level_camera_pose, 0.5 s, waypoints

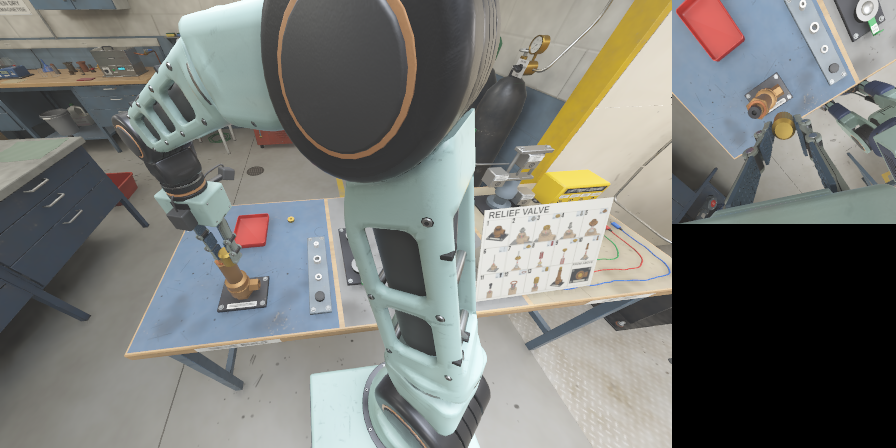R -256 418 316, 0 100 0, 98 0 -21, 35. Base. Camera 1575, 0 72 70, 100 0 0
R436605329500600500598500479035 B500500500

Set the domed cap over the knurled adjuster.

R426604334500600500597500524024
